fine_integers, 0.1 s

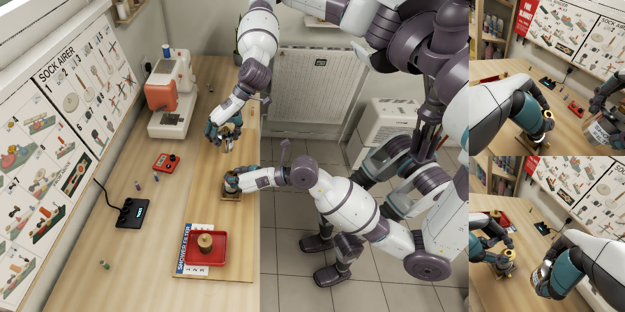R 568 -211 194, 0 0 -100, 99 16 0, 50, tips 23 17 153, 29 86 155, 6 88 154. L 565 -90 133, 37 -74 -56, -89 -45 0, 10, tips 22 -37 153, 24 -78 155, 9 -55 80. Camera 701 465 850, -17 -66 -74, -97 23 1
56796,-21094,19364,-20331,-23912,18,4966,2293,1693,15308,2941,8583,15496,614,8816,15408,56532,-9048,13347,20499,-12675,10894,963,2193,-3675,15299,2371,-7842,15465,905,-5516,7973

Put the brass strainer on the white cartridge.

56794,-21053,19420,-20333,-23915,25,3433,2403,5193,14512,2939,6564,14936,694,7381,14854,56542,-8946,12649,20498,-12664,10907,0,2250,-4142,15188,2434,-7322,15277,902,-5516,7988
